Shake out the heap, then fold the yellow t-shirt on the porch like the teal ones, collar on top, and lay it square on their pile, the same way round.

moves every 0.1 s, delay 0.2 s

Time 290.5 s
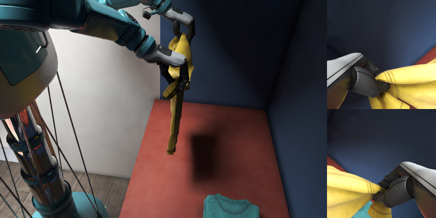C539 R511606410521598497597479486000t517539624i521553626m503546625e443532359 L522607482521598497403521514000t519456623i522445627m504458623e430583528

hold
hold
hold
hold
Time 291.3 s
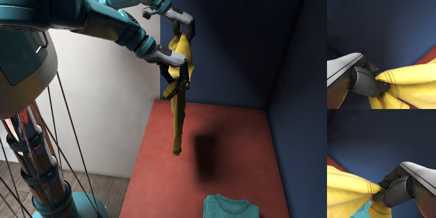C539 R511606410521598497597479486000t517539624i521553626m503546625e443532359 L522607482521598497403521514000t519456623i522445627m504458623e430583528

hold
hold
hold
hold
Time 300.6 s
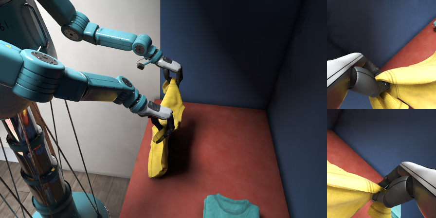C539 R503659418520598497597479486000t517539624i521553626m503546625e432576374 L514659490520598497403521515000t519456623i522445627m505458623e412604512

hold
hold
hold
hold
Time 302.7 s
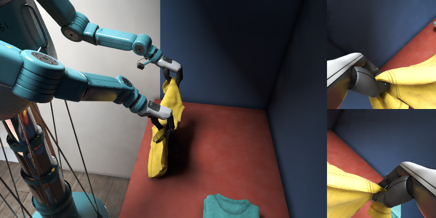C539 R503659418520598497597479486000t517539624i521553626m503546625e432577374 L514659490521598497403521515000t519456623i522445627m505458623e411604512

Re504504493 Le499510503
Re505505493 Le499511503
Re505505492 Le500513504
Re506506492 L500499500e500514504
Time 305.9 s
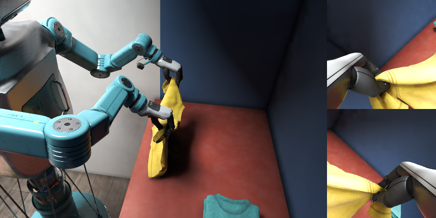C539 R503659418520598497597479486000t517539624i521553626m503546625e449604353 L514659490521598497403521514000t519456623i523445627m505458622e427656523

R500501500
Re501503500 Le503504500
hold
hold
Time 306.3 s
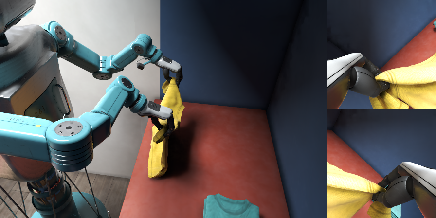C539 R503659418520598497597479486000t517539624i521553626m503546625e450606352 L514659490521598497403521514000t519456623i523445627m505458622e429659524

hold
hold
hold
hold
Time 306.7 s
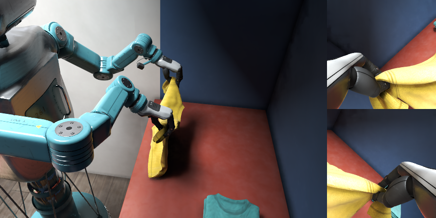C539 R503659418520598497597479486000t517539624i521553626m503546625e450607352 L514659490521598497403521514000t519456623i523445627m505458622e430659524

R505505499 L505505499
R512510498 L512510498
R519515497 L519515497
R524519496 L524519496
R526521496 L526520496
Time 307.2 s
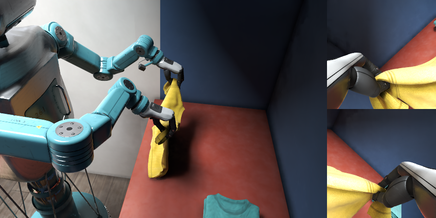C539 R505660418520598497597479486000t517539624i521553626m503546625e450608353 L515660489520598497403521514000t519456623i523445627m505458622e431660523

R526520496 L527521496499500500500
R526520496 L527521496
R527521496501500499500 L526521495
R527521495 L527520496
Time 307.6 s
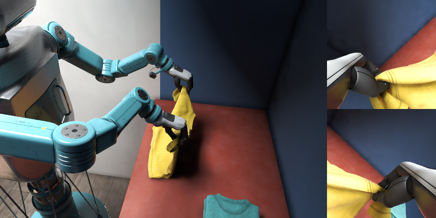C539 R515668416520598497597480486000t517539624i521553626m503546625e451612356 L525668488520598497403520514000t519456623i523444627m505458622e435660518

R527520496 L527520496
R527520496e499517519 L527520496
R526519496e498522522 L525520496
R521516497e497518521 L521516497
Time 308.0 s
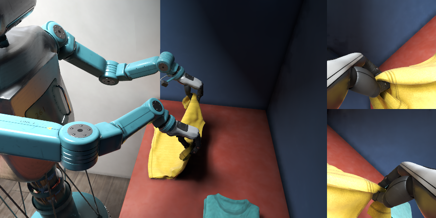C539 R526677414520598497597480486000t517539624i521553626m503546625e450617362 L537677486519598496403520514000t519456623i523445627m505458622e440659512

R515512498 L515511497
R507506499 L508505499
R502502500
hold
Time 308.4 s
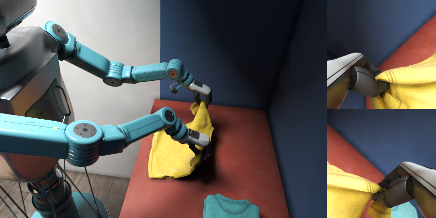C539 R536684413520598497597480486000t517539624i521553626m503546625e449624371 L547685485520598496403520514000t519456623i523445627m505458622e446656507

R500500500 L500500500
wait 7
L499500500 B501500500
R498500500 L497500500 B502500500
R496500500 L496500500 B504501500
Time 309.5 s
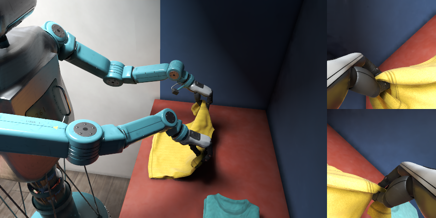C539 R537685413521598497597479486000t517539624i521553626m503546625e449625371 L548686484520598497403520514000t519456623i523445627m505458622e446656507

R495500500 L495500500 B505501500
R494500501 L494501501 B506501500
R492500500 L492501500 B508501500
R490500500 L491500500 B509501500
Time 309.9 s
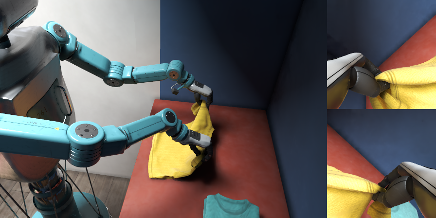C539 R537685413521598498597479486000t517539624i521553626m503546625e451624370 L548685484520598497403521514000t519456623i523445627m505458622e446657507

R490501500 L490501500 B510501500
R488501500 L488500501 B511501500
R487500501 L487500501 B512502500
R486500500 L486500500 B513502500
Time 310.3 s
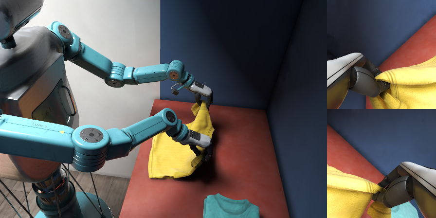C539 R537685413521598498597479486000t517539624i521553626m503546625e455624365 L548686484520598497403520514000t519456623i523445627m505458622e447659509

R486500501 L485500500 B514502500
R485500500 L485500500 B515502500
R484500500 L484500500 B515502500
R484500501 L484500501 B515502501
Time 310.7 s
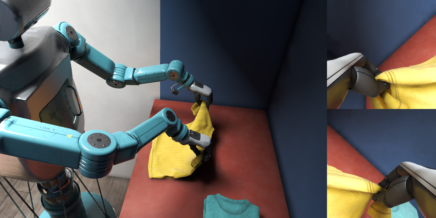C539 R537685413521598497597479486000t517539624i521553626m503546625e460624361 L548685484520598497403521514000t519456623i523444627m505458622e448662511

R483500501 L483500501 B516502501
R483500500 L483500501 B516502500
R483501500 L484501500 B516502500
R483500501 L484500500 B516502500
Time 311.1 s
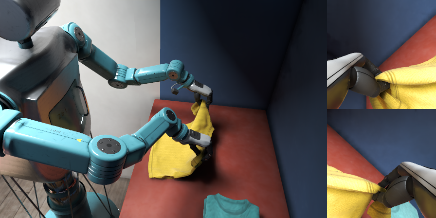C539 R537685413521598498597479486000t517539624i521553626m503546625e467624356 L548685485520598497403521514000t519456623i523445627m505458622e450664514

R484500500 L483500501 B516502500
R485500500 L484500501 B515502500
R485500501 L485500500 B514502500
R485500500 L485500500 B514502500
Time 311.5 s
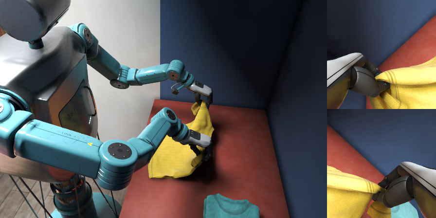C539 R538685413521598498597479486000t517539624i521553626m503546625e474624353 L548685485520598496403521514000t519456623i523445627m505458622e451666516

R485500500 L486500500 B513502500
R487501501 L487501500 B512502500
R488500501 L488500501 B511501500
R489500500 L489500501 B511501500
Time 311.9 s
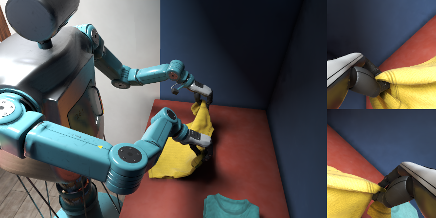C539 R538685413521598498597479486000t517539624i521553626m503546625e479625350 L548685485520598497403521514000t519456623i523445627m505458622e453668518

R491500499 L491500500 B509501500
R492501500 L492500500 B508501500
R493500501 L493500500 B506501500
R495500500 L495500500 B505501500
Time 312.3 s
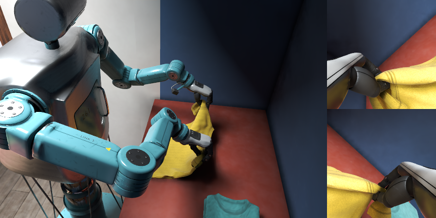C539 R538685413521598498597479486000t517539624i521553626m503546625e484625349 L548686485520598497403521514000t519456623i523445627m505458622e453668520

R496500500 L496500500 B503500500
B502500500
hold
hold
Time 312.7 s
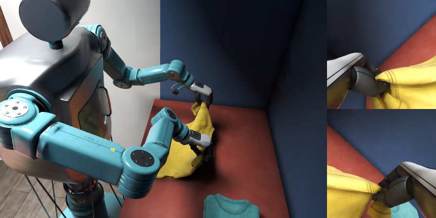C539 R538685413521598497597479486000t517539624i521553626m503546625e486625348 L548685485520598497403521514000t519456623i523445627m505458622e454669520

hold
hold
R504504499 L504504499
R508509498500500499500 L508509499500500499500
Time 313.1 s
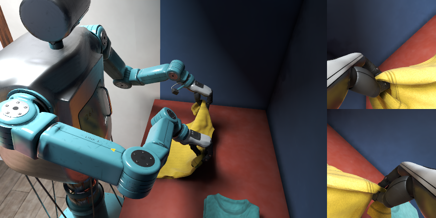C539 R538685413521598497597479486000t517539624i521553626m503546625e486625348 L548685485520598497403520514000t519456623i523445627m505458622e454669520

R513515497 L514515498
R517518497500500499500 L518518497500500498500
R520518496499500498500 L520518497
R521518496 L521517497500500498500
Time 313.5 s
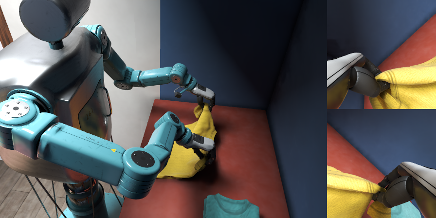C539 R541689412521598497597478486000t517539624i521553626m503546625e486627349 L551689484521598497403521514000t519456623i523445627m505458622e455669519

R521516496500500498500 L522516497500500498500
R521516496500500498500 L522516496500500497500
R522515496500500498500 L522514497500500497500
R522513496500500497500 L522513497499500497500
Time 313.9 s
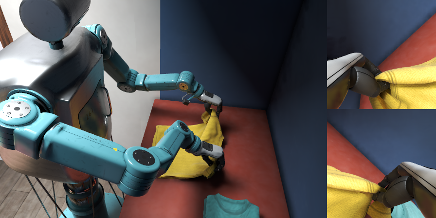C539 R550697411523597496596476486000t517539624i521553626m503546625e485630353 L560697483523597497404523514000t519456623i523445627m505458622e460670514

R519510496 L519510498
R514507497500500498500 L514507498
L507503499500500499500
R502501500 L502501500
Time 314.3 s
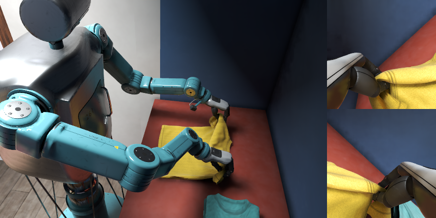C539 R560703409526596496595473486000t517539624i521553626m503547625e485633358 L570703482526596496405527514000t519456623i523445627m505458622e465669510

hold
hold
hold
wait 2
R502503499500500502500 L502503500500500501500
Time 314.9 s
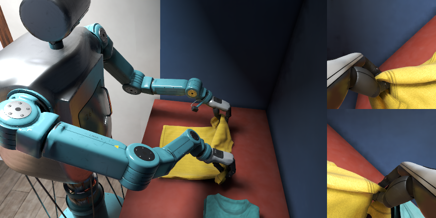C539 R561703409527596496595472486000t517539624i521553626m503547625e485634359 L572703481527596496405528514000t519456623i523445627m505458622e467668509

R504507499500500503500 L504507500501500503500
R506511499501500505500 L507511500501500505500
R507514498501500507500 L508515500501500507500
R508515498501500508500 L508516500501500508500
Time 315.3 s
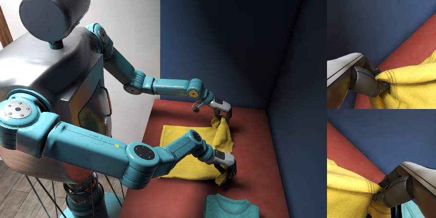C539 R562705408525597496596474486000t517539624i521553626m503547625e485634360 L572704481525597496404526514000t519456623i523445627m505458622e468668508

R508515498501500507500e497508518 L508515500501500508500
R506513498501500506500e496509516 L506512500501500506500
R503510499501500505500e496508513 L504509499501500504500
R502504500 L502505500
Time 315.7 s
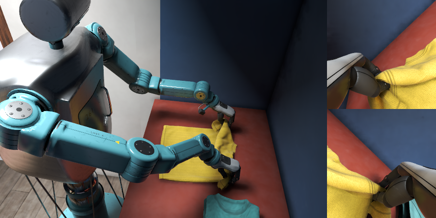C539 R565712407514599498598486486000t517539624i521553626m503546625e484636367 L576712482513599498402514514000t519456623i523444627m505458622e475665505

L501501500500500501500
R500500500
hold
hold
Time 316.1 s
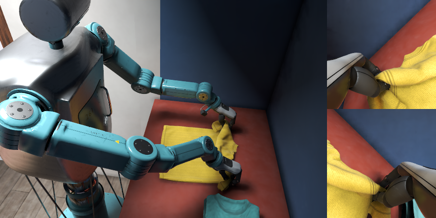C539 R565713407510599498598490486000t517539624i521553626m503546625e483638370 L576713481510599498402511514000t519456623i523444627m505458622e478663503

R501500500t502531485i497476489m502493495 Lt500475486i496527487m500502497
Rt500516494i499488495m501500498 L501500500t497489496i498515494m500496500
R502500500t498498499i500507500m500511500 L502500500t496507501i499497499m500485503
Rt497501500i499501499m499506501 L503500500t495505502i498503498m500489504
R502500500t497495500i499506498m500511501 Lt495512502i498498497m500485503
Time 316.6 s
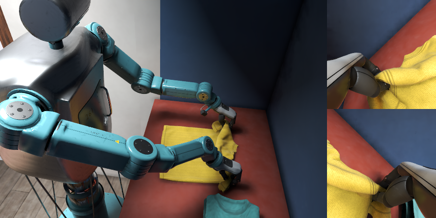C539 R565714407510599498598489485000t518539624i522553626m505548625e483638371 L576713482510599498402511514000t519456623i523443627m504457622e478663503

R502500500t498496501i499503499m500505501 L502500499t497508501i499499498m500493501
R503500499t499491500i499509499m500508500 L502500499t499508500i500493500m500492500
R503500499t500497500i500502500m500502500 L503500499t500501500i500497501m500499500
R502500500t501494500i500506501m500506500 Lt501505500i500493501m500495500
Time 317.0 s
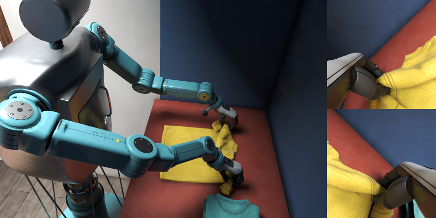C539 R566714407510599498598489485008t515536624i521558625m504559625e483638372 L577714481510599498402511514009t515465625i521443624m504440626e479663503

R502500500t501498500i501502501m500502500 L502500500t501502500i500497500m500499500
R502500500t500493500i500507500m500507500 L502500500t501507500i500493500m500494500
R502500500t500499500i500501500m500501500 L503500500t500501500i500499500m500499500
R502500500t500494500i500506500m500506500 Lt500506500i500494500m500494500
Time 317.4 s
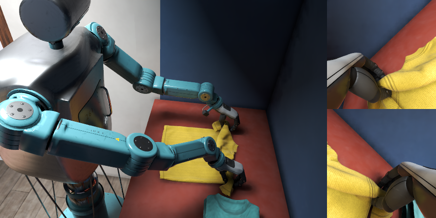C539 R567714407510599498598489485020t515530624i521564626m504564625e483638373 L578714481510599498402511514019t515470624i521436625m504436626e480662502

R502500499t500498500i500501500m500501500 L501500500t500501500i500499500m500499500
Rt500493500i500507500m500507500 L501500499t500507500i500494500m500494500
R501500500t500498500i500501500m500501500 Lt500501500i500499500m500499500
Rt500494500i500506500m500506500 L501500500t500506500i500494500m500494500
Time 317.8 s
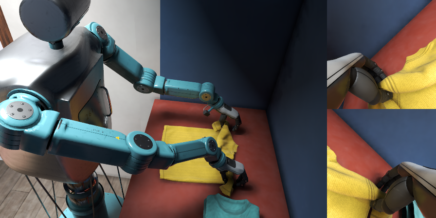C539 R568714407510599498598489485030t515525624i521569626m504569626e483638375 L579714481510599498402510514028t515474624i521432625m504432626e480662502

R501500500t500499500i500501500m500501500 L501500500t500501500i500499500m500499500
Rt500493500i500506500m500506500 L502500500t500507500i500494500m500494500
R501500500t500489500i500510500m500510500 Lt500511500i500490500m500490500
R501500500i500510500m500510500 Lt500511500i500489500m500489500
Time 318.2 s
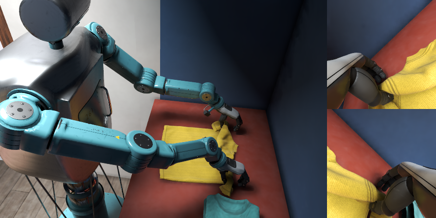C539 R569714407510599498598489485039t515520624i521574626m504574626e483638376 L580714481510599498402511514036t515479624i521427625m504427626e481661501

hold
hold
hold
hold
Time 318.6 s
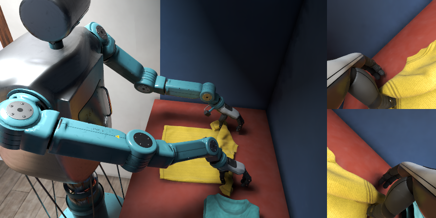C539 R569714407510599498598489485059t515510624i521584626m504584626e483638376 L580714481510599498402511514058t515489625i521417625m504417626e481661501

R498493500 L498492501t500501500i500499500
R495484500t500499500i500501500m500501500 L495484501t500502500m500499500
R491475500500500501500 L490475502
R486470501 L486470503500500502500
R482467502501500502500 L483468505
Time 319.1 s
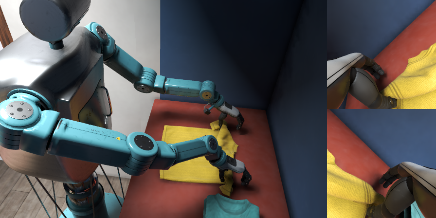C539 R568712407511599498598489485060t515509624i521584626m504584626e484636371 L579711481511599498402511514060t515490625i521416625m504416626e480661503

R480467502501500503500 L481468504500500503500
R478470502500500504500 L478471504501500503500
R476473503500500504500 L476473504501500503500
R473476504 L474476504500500503500
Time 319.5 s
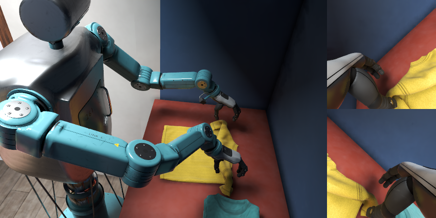C539 R561697407509600499599491485062t515509624i521585626m504585626e486630358 L572697483508600499401508514062t515492625i521415625m504415626e476662509

R472478503500500503500 L473478504500500503500
R470480503500500503500 L470481504500500503500
R469482504501500503500 L469482505500500503500
R467483504501500503500 L467484505500500503500
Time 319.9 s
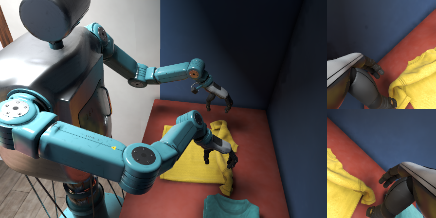C539 R551688408506600499599494485062t515509624i521585626m504585626e487624350 L562687484506600500401506514062t515492625i521415625m504415626e472663515

R466485503500500503500 L466486504500500503500
R471490503 L471490504
R478494503500500502500e499502497 L478494503500500502500
R488497502 L488498501
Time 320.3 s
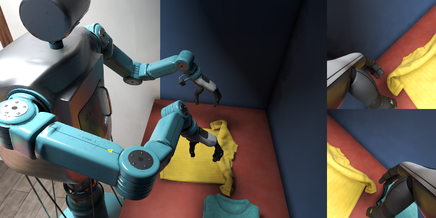C539 R538680410502600500599498485062t515509624i521585626m504585626e486621344 L549680486502600500401502514062t515492625i521415625m504415626e465664521

hold
hold
hold
B501500500
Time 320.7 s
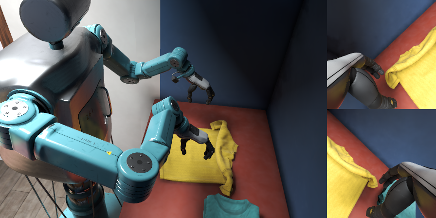C539 R530677410500600500599500485062t515509624i521585626m504585626e486621343 L541678487501600500401501514062t515492625i521415625m504415626e462664523

B510500500
L501500500 B524500500
B535500500
B536500500
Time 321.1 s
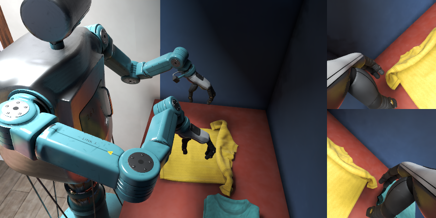C539 R531677410500600500599500485062t515509624i521585626m504585626e487621343 L542677487501600500401501514062t515492625i521415625m504415626e463664523

B527500500
hold
hold
B500500500
